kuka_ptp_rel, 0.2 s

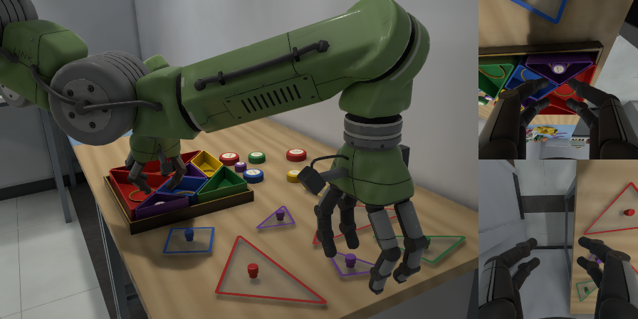R joints 38 -11 58 59 130 135 2, 411 -454 135, 0 0 -100, 0 100 0, 64, tips 18 -40 147, 18 40 147, -18 40 147, -18 -40 147. L joints -55 -24 49 73 85 164 148, 293 31 86, 5 46 -89, -100 10 -1, 30, tips 18 23 146, 18 -23 147, -18 -21 147, -18 22 146. Torso joints 805. Base. Camera 89 -788 444, 41 84 -36, 89 -45 -5

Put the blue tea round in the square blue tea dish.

R: PTP_REL {A1 -0.26, A2 -0.01, A3 0.01, A4 0.02, A5 -0.13, A6 0.04, A7 0.21}
R: GRIP(64.9)
L: PTP_REL {A1 0.29, A2 -0.05, A3 -0.13, A4 0.25, A5 0.18, A6 -0.20, A7 -0.12}
SET_base({forward 3.2, left 3.0, turn_left 0.02})
